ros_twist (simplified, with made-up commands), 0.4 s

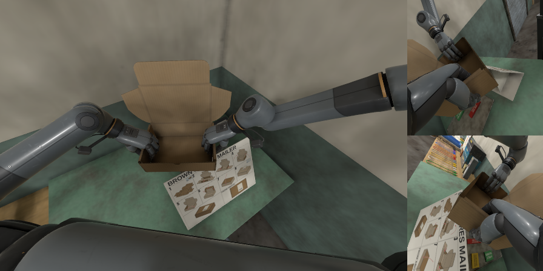R 418 3 1109, -1 3 -100, -13 99 3, 4, tips 17 39 123, 25 59 124, 6 59 125, -14 59 120. L 371 249 1109, 1 -2 -100, -13 99 -2, 4, tips 17 -39 122, 25 -59 124, 6 -60 124, -14 -60 120. Base. Camera 124 8 1589, 60 7 -80, 12 -99 0

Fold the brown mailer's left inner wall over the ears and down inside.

right_twist: {linear: {x: 0.000, y: 0.002, z: 0.000}, angular: {x: 0.00, y: 0.00, z: 0.00}}
right_gripper: {position: 0.000}
right_thumb: {thumb_x: 0.000, thumb_y: 0.000, thumb_z: 0.000}
right_index: {index_x: 0.000, index_y: 0.000, index_z: 0.000}
right_middle: {middle_x: 0.000, middle_y: 0.000, middle_z: 0.000}
right_ring: {ring_x: 0.000, ring_y: 0.000, ring_z: 0.000}
left_twist: {linear: {x: -0.001, y: 0.000, z: 0.001}, angular: {x: 0.00, y: 0.00, z: 0.00}}
left_gripper: {position: 0.000}
left_thumb: {thumb_x: 0.000, thumb_y: 0.000, thumb_z: 0.000}
left_index: {index_x: 0.000, index_y: 0.000, index_z: 0.000}
left_middle: {middle_x: 0.000, middle_y: 0.000, middle_z: 0.000}
left_ring: {ring_x: 0.000, ring_y: 0.000, ring_z: 0.000}
cmd_vel: {linear: {x: 0.000, y: 0.000}, angular: {z: 0.409}}
